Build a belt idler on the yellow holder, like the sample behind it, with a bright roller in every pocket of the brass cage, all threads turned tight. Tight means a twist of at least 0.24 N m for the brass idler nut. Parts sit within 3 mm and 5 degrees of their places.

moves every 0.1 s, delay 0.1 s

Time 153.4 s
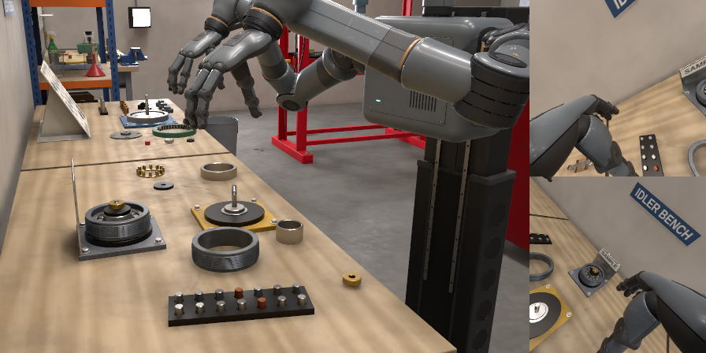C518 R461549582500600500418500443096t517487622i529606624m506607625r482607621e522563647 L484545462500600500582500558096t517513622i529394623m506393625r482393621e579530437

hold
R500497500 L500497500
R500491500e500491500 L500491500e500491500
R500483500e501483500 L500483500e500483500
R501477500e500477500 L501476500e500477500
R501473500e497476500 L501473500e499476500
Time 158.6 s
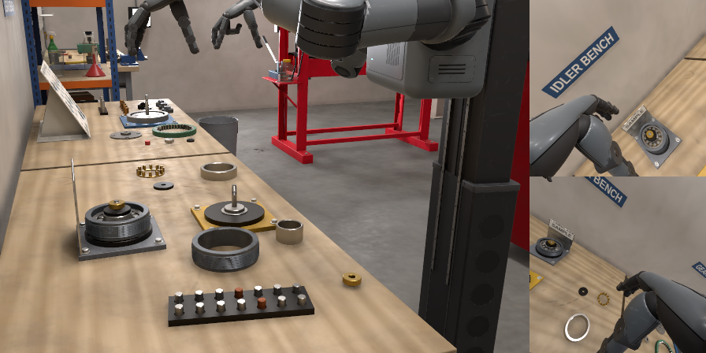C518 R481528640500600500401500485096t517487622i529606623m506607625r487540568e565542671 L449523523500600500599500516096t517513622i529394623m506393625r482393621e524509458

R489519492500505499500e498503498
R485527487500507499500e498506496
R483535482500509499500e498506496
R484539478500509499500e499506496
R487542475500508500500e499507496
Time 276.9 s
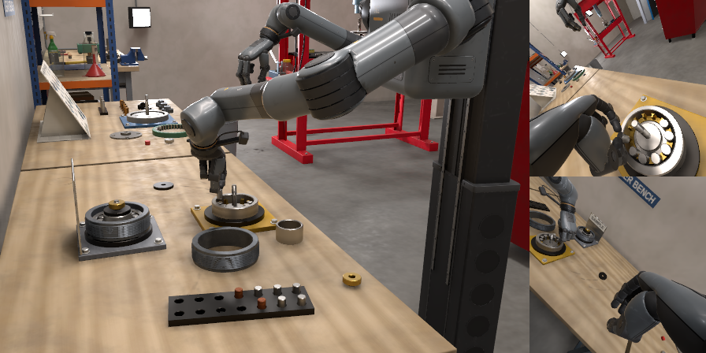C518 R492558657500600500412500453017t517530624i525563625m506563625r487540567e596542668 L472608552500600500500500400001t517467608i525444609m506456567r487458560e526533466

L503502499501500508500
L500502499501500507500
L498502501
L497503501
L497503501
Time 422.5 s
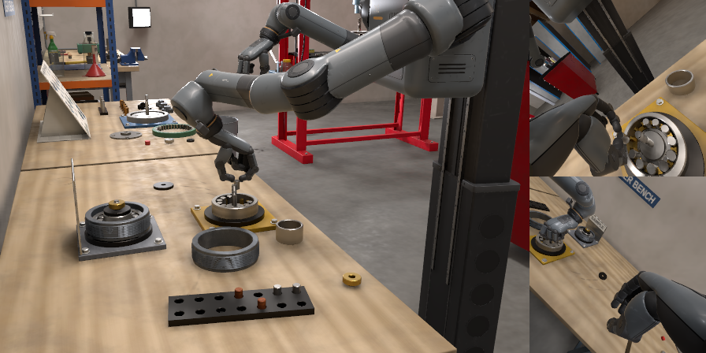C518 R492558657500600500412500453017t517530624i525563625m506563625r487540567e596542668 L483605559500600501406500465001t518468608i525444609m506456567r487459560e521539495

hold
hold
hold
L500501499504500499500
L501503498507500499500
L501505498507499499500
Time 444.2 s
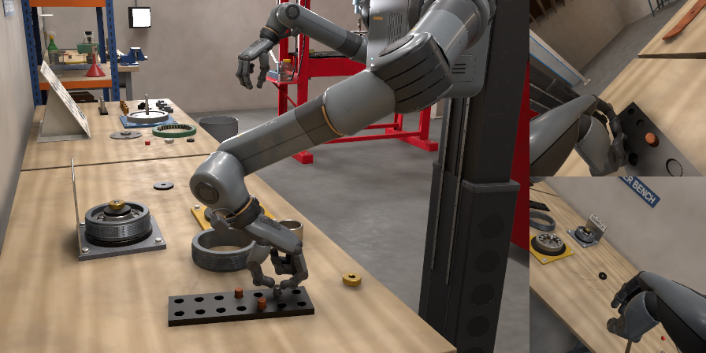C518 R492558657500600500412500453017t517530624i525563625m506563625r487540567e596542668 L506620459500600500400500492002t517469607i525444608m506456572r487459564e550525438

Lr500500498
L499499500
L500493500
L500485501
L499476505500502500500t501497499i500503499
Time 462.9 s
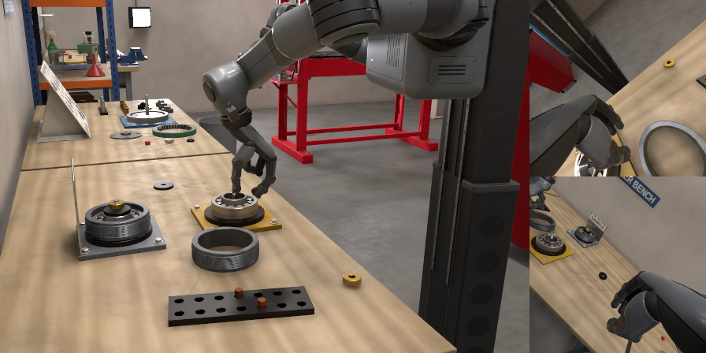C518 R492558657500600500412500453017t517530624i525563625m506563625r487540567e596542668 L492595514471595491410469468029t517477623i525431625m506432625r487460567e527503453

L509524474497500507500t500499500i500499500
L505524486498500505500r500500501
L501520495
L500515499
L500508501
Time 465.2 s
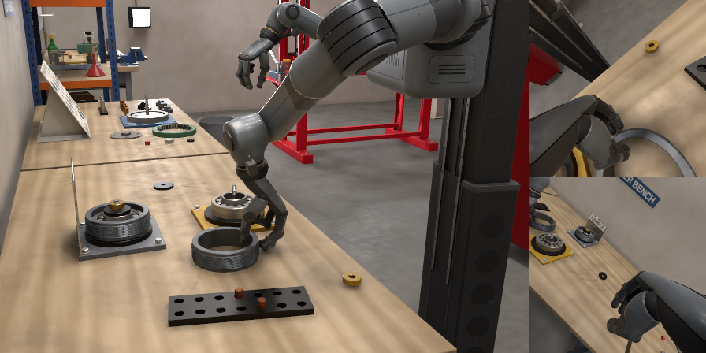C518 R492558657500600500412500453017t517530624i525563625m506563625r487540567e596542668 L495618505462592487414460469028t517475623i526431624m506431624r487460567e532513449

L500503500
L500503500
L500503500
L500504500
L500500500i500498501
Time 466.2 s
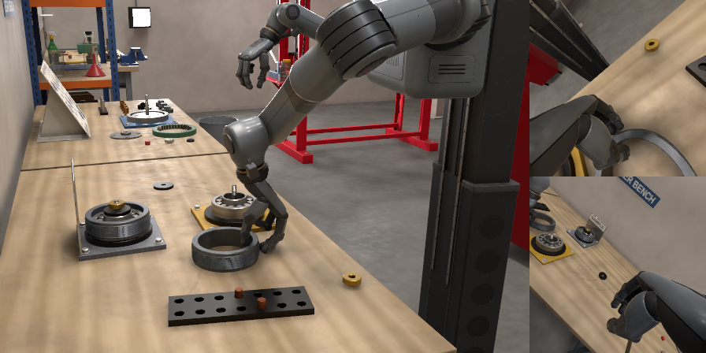C518 R492558657500600500412500453017t517530624i525563625m506563625r487540567e596542668 L495620505462592487414460469027t517475623i525432625m506431624r487460567e532514449

L499501499t500498500i500502500m500503500
Lt500496500i500504500m500505500
Lm500505500
L500500500t500497500i500504500m500505500
Lt500497500i500505500m500505500
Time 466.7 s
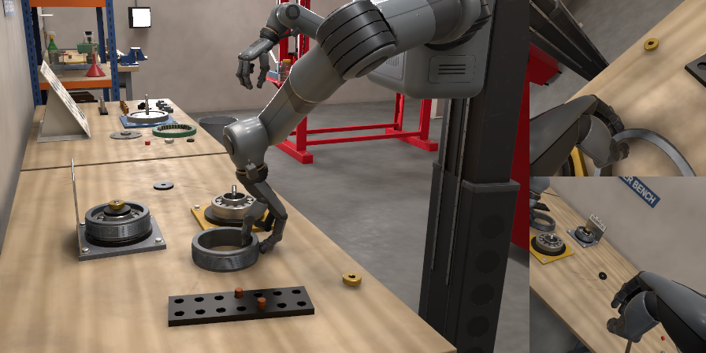C518 R492558657500600500412500453017t517530624i525563625m506563625r487540567e596542668 L495620504462592487414460469020t517472623i525436625m506436625r487460567e532514449

Lt500497500m500505500
Lt500497500i500505500m500505500
Lt500497500i500505500m500505500
Lt500501500i500505500m500500499
Lt500491498i500504499m500504498r500500499
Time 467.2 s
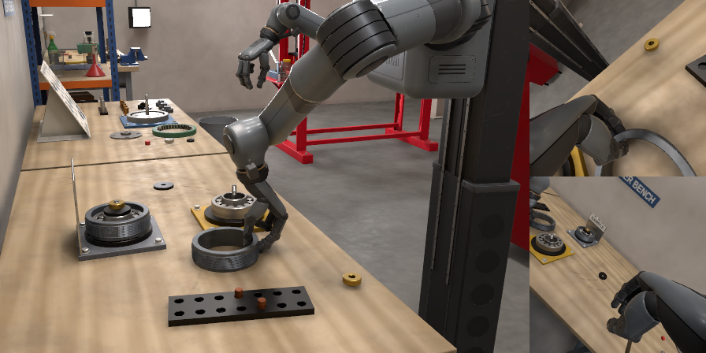C518 R492558657500600500412500453017t517530624i525563625m506563625r487540567e596542668 L495620505462592487414460469012t517469623i525441625m506442625r487460567e532514449

Lt502476491i499511495m500511494r500500497
Lt505463483i499517491m500517491
Lt505463481i499519491m500518490r500500497
Lm500520490r500500497
Lr500500497
Lt506464482r500500497
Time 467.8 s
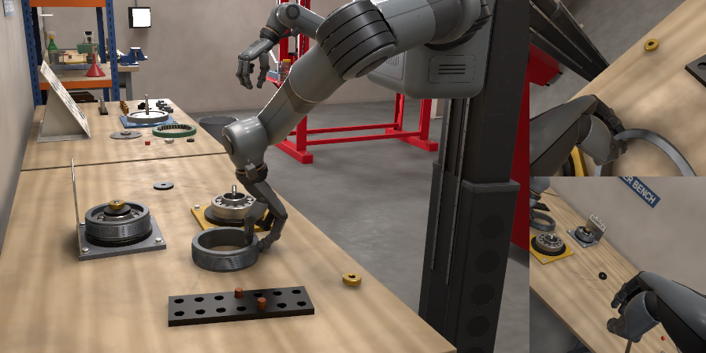C518 R492558657500600500412500453017t517530624i525563625m506563625r487540567e596542668 L495620504463592487413461469008t516467623i524443624m506442624r487460563e532514449

Lr500500497
hold
Lr500499497
hold
L500499500
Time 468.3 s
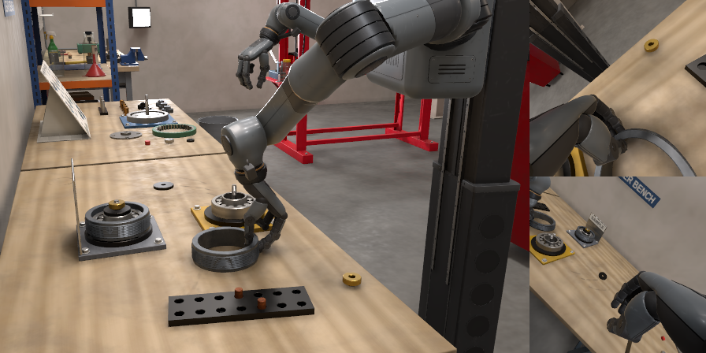C518 R492558657500600500412500453017t517530624i525563625m506563625r487540567e596542668 L495620504464592488413462469008t516467623i524443624m506442624r487459558e532514449

L500497500r500499499
L500493500
L500489500
L500484501
L500480501
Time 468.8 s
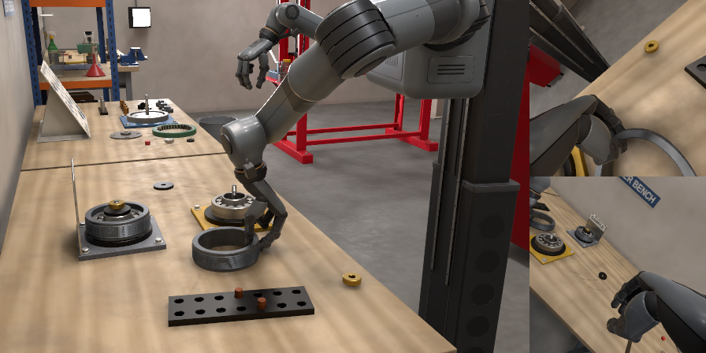C518 R492558657500600500412500453017t517530624i525563625m506563625r487540567e596542668 L495619504464593488413462469008t516467623i524442624m506441625r486458557e532514449

L500478502
L501472504498500504500
L502469506
L502469508
L502471511
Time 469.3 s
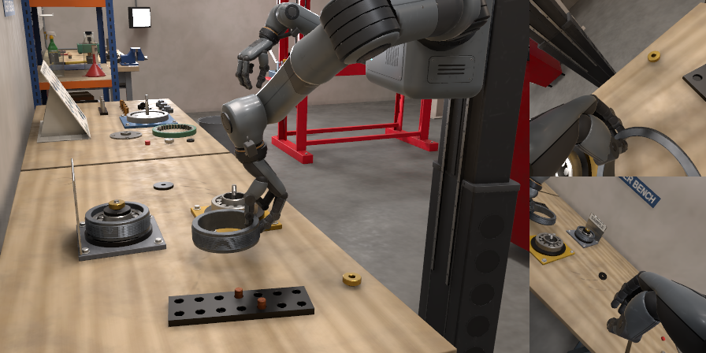C518 R492558657500600500412500453017t517530624i525563625m506563625r487540567e596542668 L495609505463592488413461469008t517466623i524442624m506442625r486458557e533508446

L501472514
L501474517e494487505
L502477519498500504500e493490507
L502480520e492493509
L502481522e491495510
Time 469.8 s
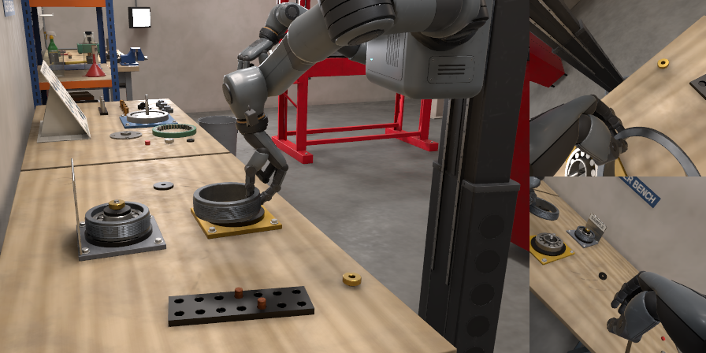C518 R492558657500600500412500453017t517530624i525563625m506563625r487540567e596542668 L496596513463592487413461469008t517467623i524442624m506442625r486458557e531502448

L502483524e489496513
L503486527499500503500e488497514
L503488530i498520491m500521488r500499500e486498518
L502489531498500505500e485499520
L503493532498500505500e485500521
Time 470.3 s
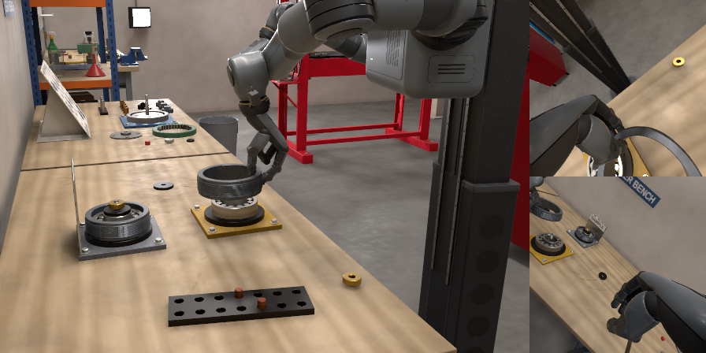C518 R492558657500600500412500453017t517530624i525563625m506563625r487540567e596542668 L496589527462592487414460469008t517467623i525442624m506442625r486458556e525502455

L503495532e486503523
L503497531499500504500e486502525
L502498528e488504524
L502500527e489504524
L503502525e491504521
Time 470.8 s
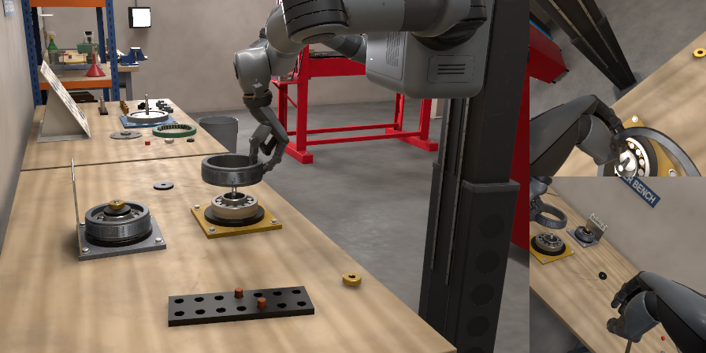C518 R492558657500600500412500453017t517530624i525563625m506563625r487540567e596542668 L496589543460590486415457469008t517467623i524442624m506442625r486457556e518504467

L503503521e493504518
L503503516499500504500e494502517
L502505511e496502512
L502506508e497503510
L502509505e498505508
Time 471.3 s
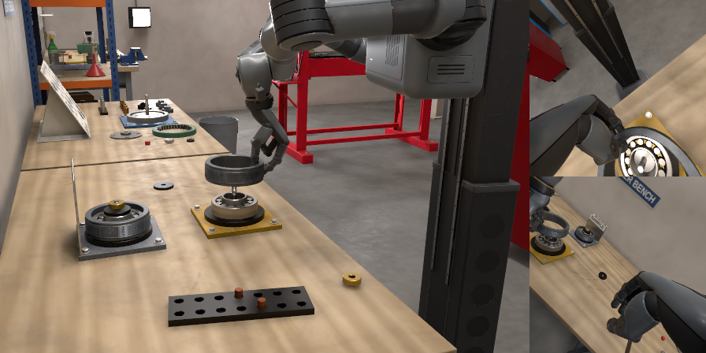C518 R492558657500600500412500453017t517530624i525563625m506563625r487540567e596542668 L497593553459590485415456469008t517467623i524442624m506442625r486457556e514508476

L502511503e499507506
L501511500e499506506
L501510499e499504505
L502508499e499504505
L502505500e500504502
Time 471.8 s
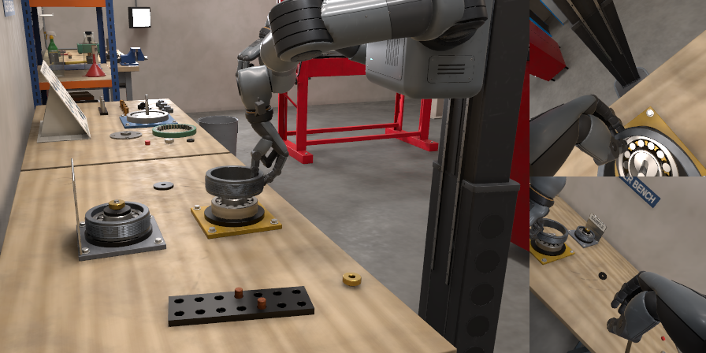C518 R492558657500600500412500453017t517530624i525563625m506563625r487540567e596542668 L497601554459590485415457469008t517467623i524442624m506442625r486457556e514512479

L502502501e499501504
L502500501e499499503
Le499498502
hold
hold
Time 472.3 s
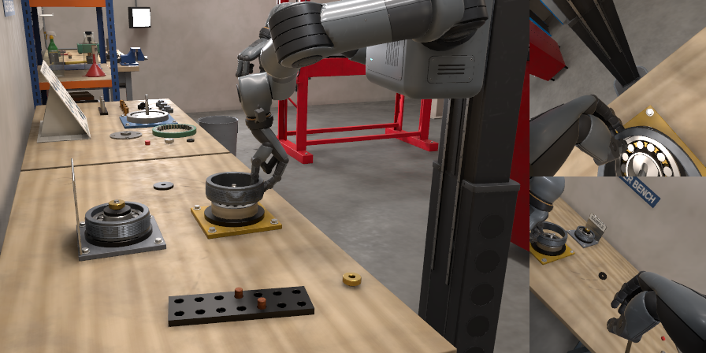C518 R492558657500600500412500453017t517530624i525563625m506563625r487540567e596542668 L497604555459590486415457469008t517467623i525442624m506442625r486457556e514514479

hold
L501496500498500503500
L502496500498500504500
L503497502499500505500
L504499503500501505500
L504500503500500505500
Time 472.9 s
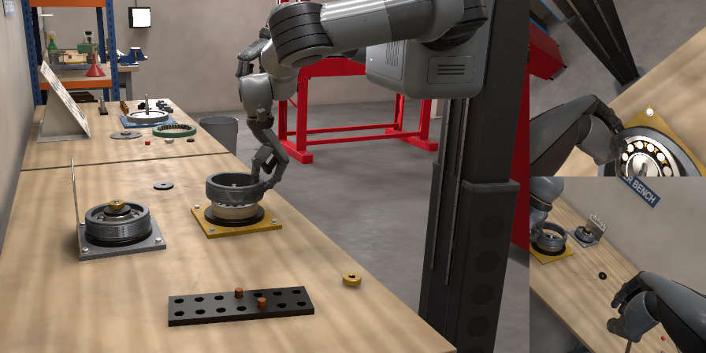C518 R492558657500600500412500453017t517530624i525563625m506563625r487540567e596542668 L497604555457589485416455469008t517467623i525442624m506442625r486457556e514514480

L502501502
L501501500499500503500
L501502500
L501501500
L501501500
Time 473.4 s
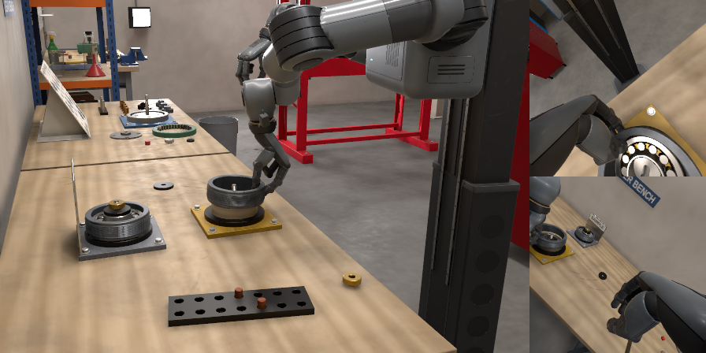C518 R492558657500600500412500453017t517530624i525563625m506563625r487540567e596542668 L497607555456589486417454469008t517467623i525442624m506442625r486457556e515516480

L502501500m500522487
L502502500
L501502500
L501503500
L502503500e499500504
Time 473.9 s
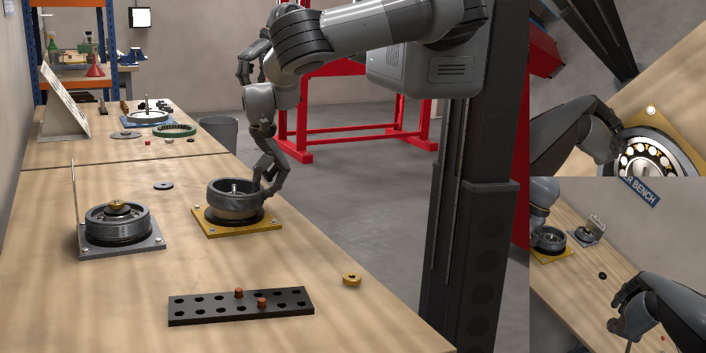C518 R492558657500600500412500453017t517530624i525563625m506563625r487540567e596542668 L497610555455588486417453469008t517466623i524442624m506442625r486457556e515517480

L502502500e499500504
L502496500
hold
hold
hold
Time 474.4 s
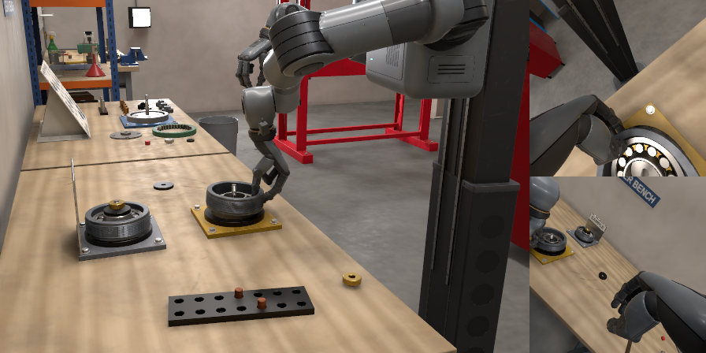C518 R492558657500600500412500453017t517530624i525563625m506563625r487540567e596542668 L497611555455589487417454469008t517466623i524442624m506442625r486457556e515518481

hold
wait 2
Lt504471487i499516493m500519489
Lt503478491i499512495m500515491r500500499
Lt502485495i499509497m500512493
Lt501488497i499507498m500510495
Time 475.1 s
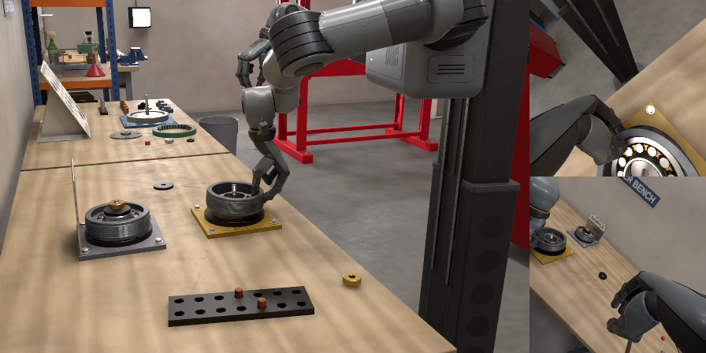C518 R492558657500600500412500453017t517530624i525563625m506563625r487540567e596542668 L497611555456589486417454469009t517467623i525442624m506442625r486457556e515518481

Lt501489497i500506498m500509496
L503496501t501489497i500505498m500509496r500500501
Lt501490497i500504498m500508496
Lt501491498i500504499m500507497
Lt501493499i500502500
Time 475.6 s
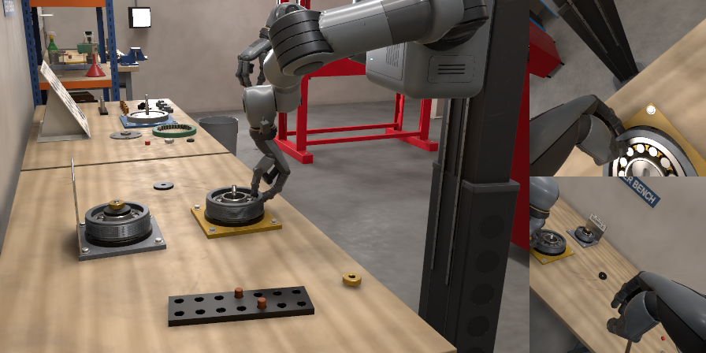C518 R492558657500600500412500453017t517530624i525563625m506563625r487540567e596542668 L497611556455588486418452469010t517469624i525442624m506443624r486457556e515517481

L500502499501500498500t501495499m500504499
L500501499t500498499i500501499m500501499
Lt500500499i500499499m500499500
L500500499t500501499i500498499m500497500
Lt500501500i500497500m500497501
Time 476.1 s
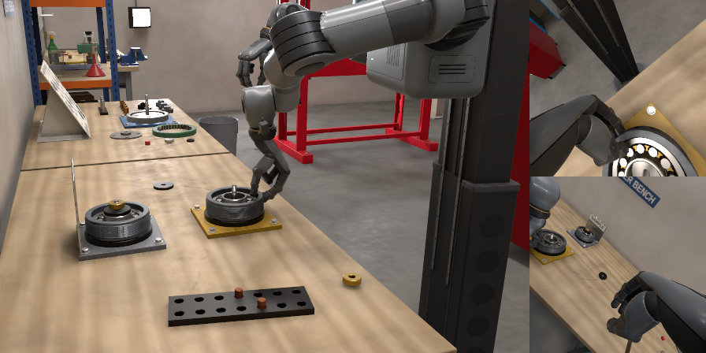C518 R492558657500600500412500453017t517530624i525563625m506563625r487540567e596542668 L497611556456589487417454469012t517471624i525442624m506443624r486457557e515518481

Lt500502500i500497500m500496500
Lt500503500i500496500m500496500
Li500497500
L500498500t500501500i500497501m500496501r500502504
L500492500t500499500i500497501r500503506
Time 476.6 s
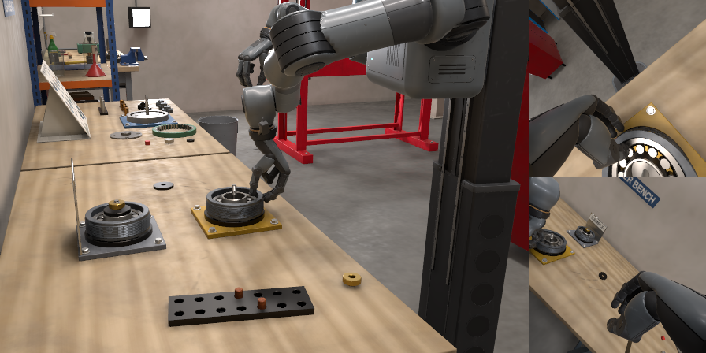C518 R492558657500600500412500453017t517530624i525563625m506563625r487540567e596542668 L498611555456589487417454469020t517474623i525437624m506437624r486457557e515518481

L500483500500499500500m500497500r500502507
L501474499500496500500r500501506
L500467498500492499500m500499500
L500463496501487497500
L501462494501483497500r500500501
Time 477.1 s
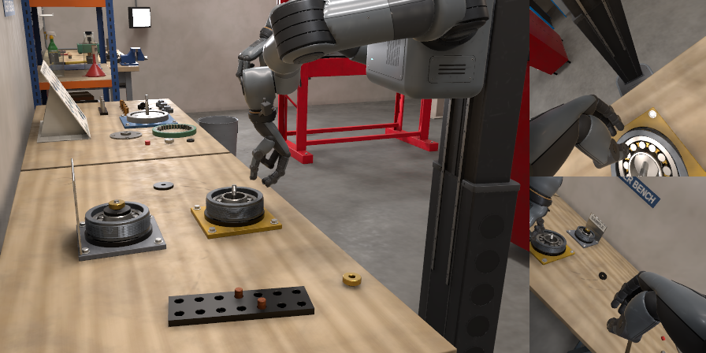C518 R492558657500600500412500453017t517530624i525563625m506563625r487540567e596542668 L498598555458589484419455462022t517473623i525434625m506434624r487460566e515512478

L501463491501482497500
L501464488502482497500e507481479
L503465485502481497500e509480477
L503465482502481497500
L504468478502482497500
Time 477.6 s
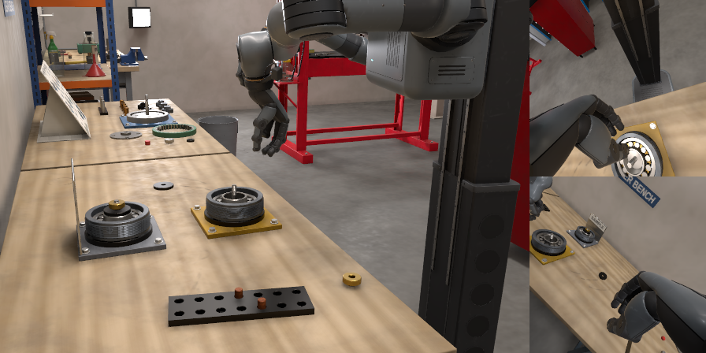C518 R492558657500600500412500453017t517530624i525563625m506563625r487540567e596542668 L499579549470592474435461435022t517473623i525434625m506434625r487460566e518503467

L504470475502482497500
L505474473502481497500
L505476471503481498500
L505479469503482498500
L506481467503482498500e534485470
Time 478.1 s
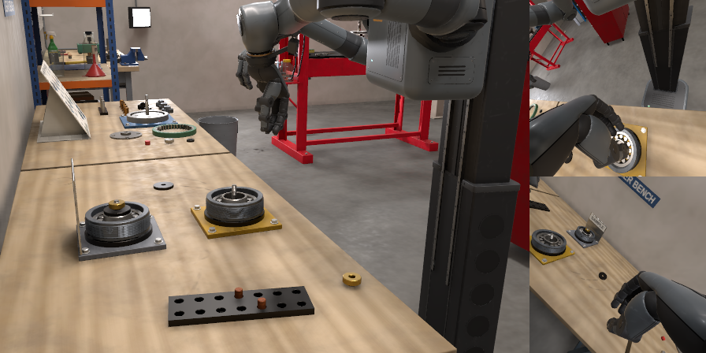C518 R492558657500600500412500453017t517530624i525563625m506563625r487540567e595543668 L502564534483594472460467415022t517473623i525434625m506434625r487460566e530495450

L507483466503481498500
L507485465503481498500
L507488463503481498500
L507490463503482499500
L507492463503482499500
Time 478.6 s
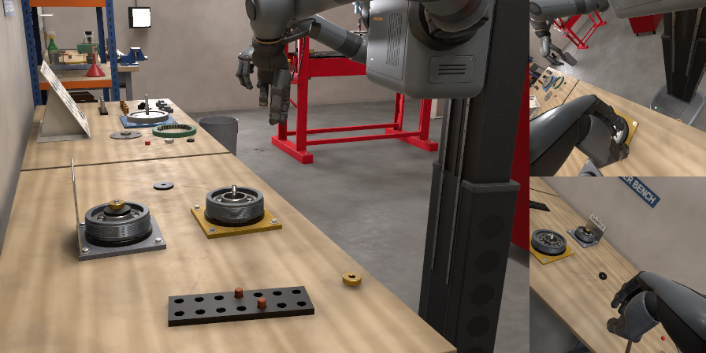C518 R492558657500600500412500453017t517530624i525563625m506563625r487540567e596542668 L506556515496596474491474404022t517473623i525434625m506434625r487460566e551488435

L507492464503482500500
L505495473502486500500e537503490
L503497481502491500500e525517492
L502499484501493499500e519521493
L502499484501493500500e520517495
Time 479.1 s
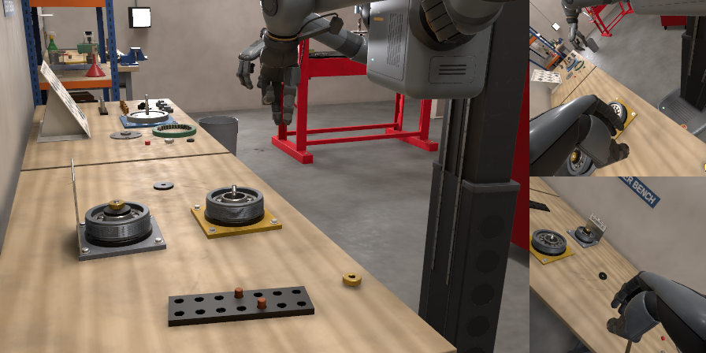C518 R492558657500600500412500453017t517530624i525563625m506563625r487540567e596542668 L509553500502598478515478404022t517473623i525434625m506434625r487460566e573488428

L503499483501492500500e521509497
L505498475502488500500e531489501
L507498467503484500500e541458510
L509499464503482501500e541437523
L508499462503482501500e533435532
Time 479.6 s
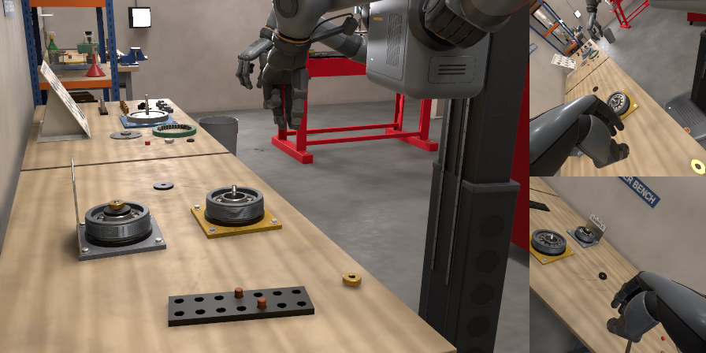C518 R492558657500600500412500453017t517530624i525563625m506563625r487540567e596542668 L512552487506598483536482409022t517473623i525434625m506434625r487460566e588485428

L507501462503482501500e527451531
L506501462502481502500e524469525
L507502460503481502500
L509503461503482502500
L509504461502482502500
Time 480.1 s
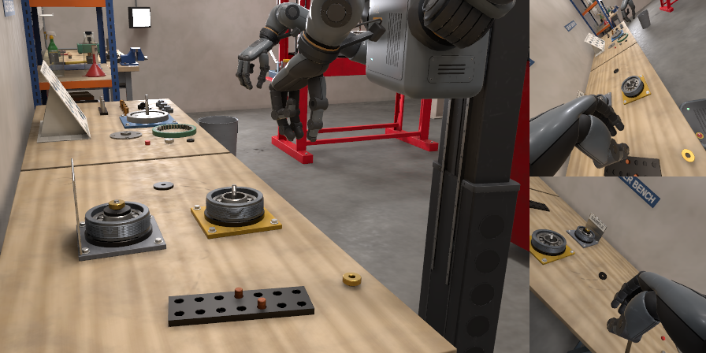C518 R492558657500600500412500453017t517530624i525563625m506563625r487540567e596542668 L516553469507599490563488423022t517473623i525434625m506434625r487460566e603461443

L509505462502481502500
L509506462502481502500e513498508
L508506462502482502500e514503504
L508506462501482502500e512504503
L508507462501482503500e510503502
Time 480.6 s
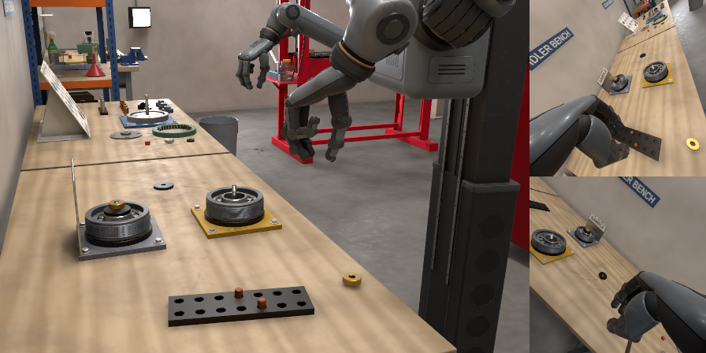C518 R492558657500600500412500453017t517530624i525563625m506563625r487540567e596542668 L521556447504600498588495452022t517473623i525434625m506434625r487460566e611459448

L508507466501483503500e509504501
L507507470501485502500
L505506477500488502500
L504504483500492501500
L502502491500496501500
